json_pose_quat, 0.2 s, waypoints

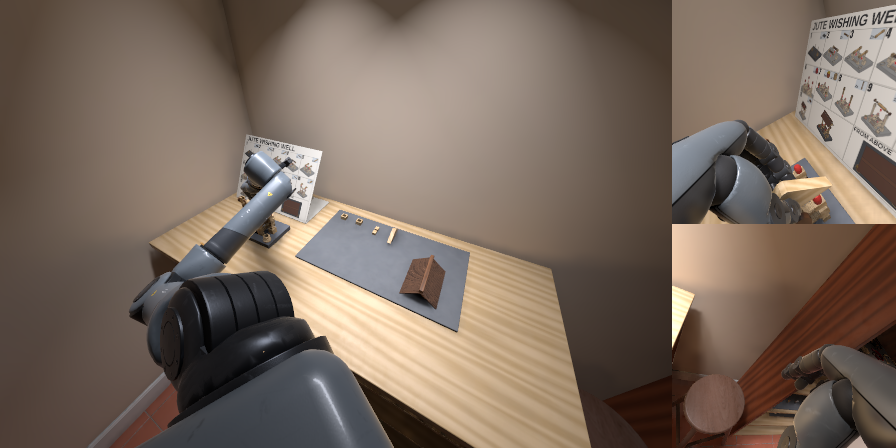R 540 -274 1139, 0 0 -100, 100 0 0, 96, tips 17 -13 122, 29 106 123, 6 107 125, -18 107 121. L 211 768 970, 22 17 -96, 42 -91 -7, 9, tips 17 -33 123, 25 -59 124, 6 -57 125, -14 -42 56. Base. Head 60 39. Camera 93 75 1399, 39 67 -63, 87 -50 0
{"right": {"position": [0.540, -0.274, 1.139], "rotation": [0.000, -0.707, -0.707, 0.000], "gripper": 0.096, "thumb": [0.017, -0.013, 0.122], "index": [0.029, 0.106, 0.123], "middle": [0.006, 0.107, 0.125], "ring": [-0.018, 0.107, 0.121]}, "left": {"position": [0.211, 0.768, 0.970], "rotation": [0.061, -0.968, -0.208, -0.126], "gripper": 0.009, "thumb": [0.017, -0.033, 0.123], "index": [0.025, -0.059, 0.124], "middle": [0.006, -0.057, 0.125], "ring": [-0.014, -0.042, 0.056]}, "base": [0.000, 0.000, 0.000], "head": [1.046, 0.682]}

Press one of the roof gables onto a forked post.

{"right": {"position": [0.540, -0.275, 1.139]}, "left": {"position": [0.210, 0.767, 0.974], "gripper": 0.000, "thumb": [0.020, -0.053, 0.116], "index": [0.024, -0.050, 0.122], "middle": [0.006, -0.048, 0.120], "ring": [-0.013, -0.042, 0.056]}}
